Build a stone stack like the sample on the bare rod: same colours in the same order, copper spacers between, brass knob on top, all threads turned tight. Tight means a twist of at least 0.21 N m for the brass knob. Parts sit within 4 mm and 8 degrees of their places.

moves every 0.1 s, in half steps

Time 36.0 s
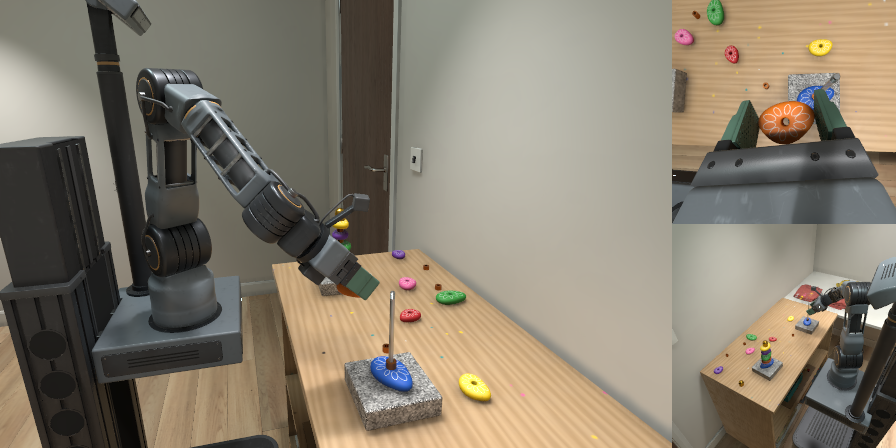C516 R510572409568570523534499406068e424495449

R532448433508534497500
R529460442505524497500
R522472457501514497500
R512486475
R503494491499502498500
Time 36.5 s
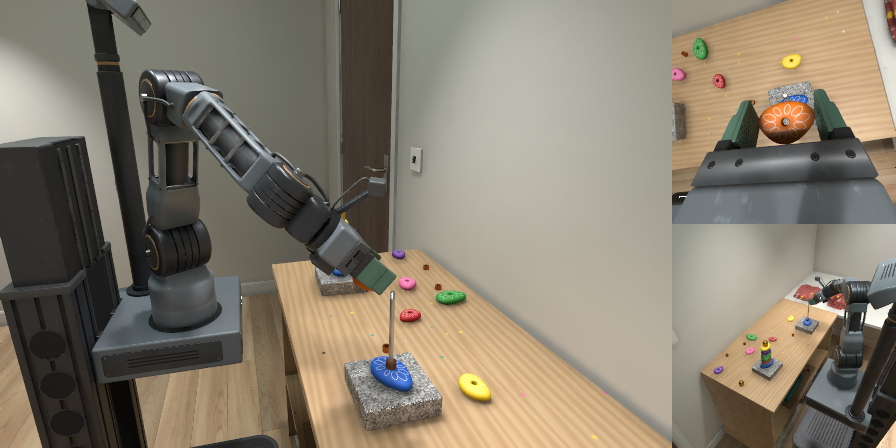C516 R516565398572568514518501402068e426496446

R500498500
hold
hold
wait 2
R519500504
R538502506
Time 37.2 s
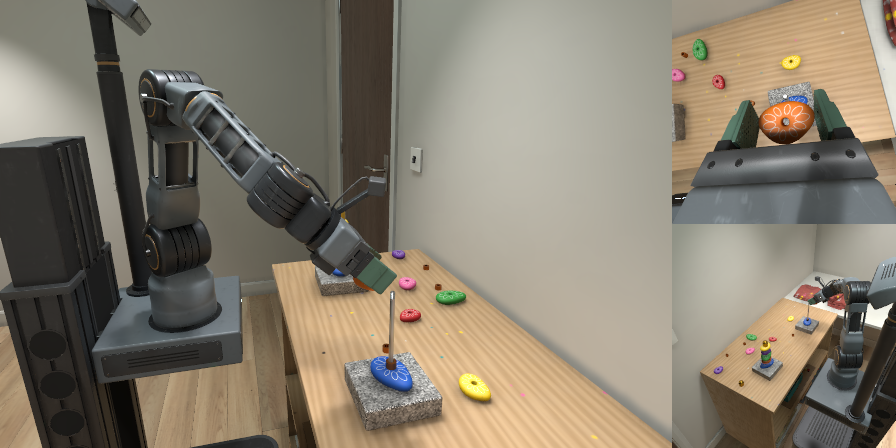C516 R516565398572568514518501402068e426496446

R544506509
R536510507
R523516506
R510524501
R503534501
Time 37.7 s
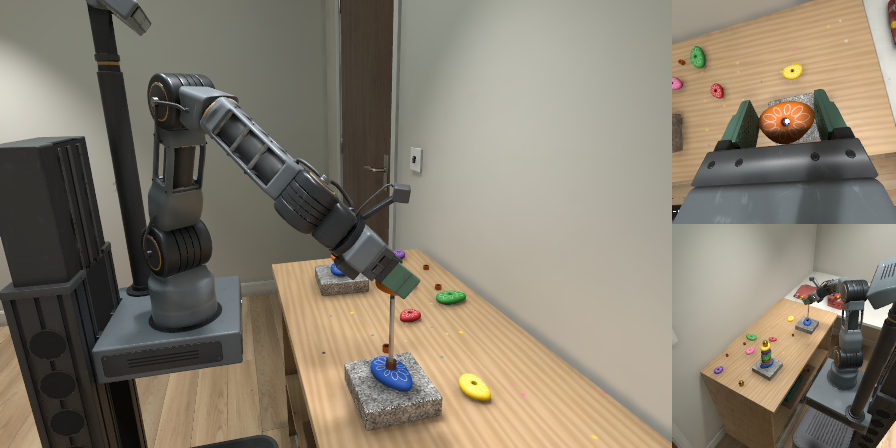C516 R525568400572568514518501402068e431498443

R500544500
R500566500
R500586500
R500600500
R500598500
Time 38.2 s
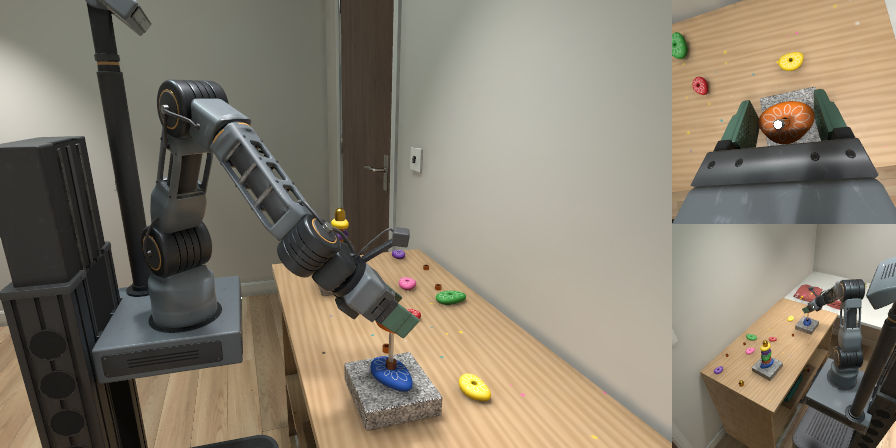C516 R525584400572567514518501402068e438501437

R497578499
R499552498
R498532501
R498522501
R500512500
